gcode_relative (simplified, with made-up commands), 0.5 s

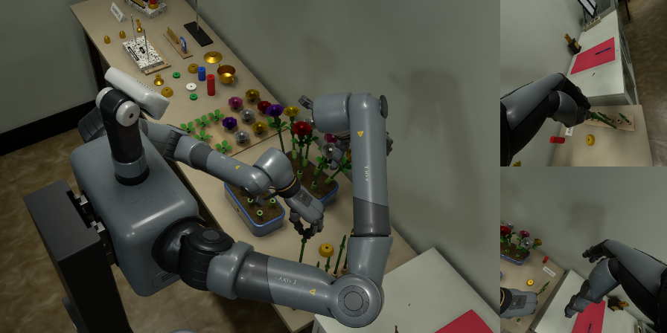R 500 -176 1366, 0 0 -100, 100 0 0, 96, tips 17 -13 122, 29 106 124, 6 107 125, -18 107 121. L 431 -123 1055, 2 -1 -100, -48 88 -2, 0, tips 17 -39 123, 24 -54 124, 6 -53 125, -13 -41 59. Base. Camera -193 -765 2333, 37 54 -76, 83 -56 1

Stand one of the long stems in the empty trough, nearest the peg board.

T2 G91 G1 X30.4 Y91.5 Z46.5 A-0.7 B3.5 C19.3 S0.0
T2 M100 (thumb) 0.3 -3.4 -0.8
T2 M100 (index) 0.0 1.1 -0.4
T2 M100 (middle) 0.0 1.0 -0.3
T2 M100 (ring) -0.1 -1.2 -2.1
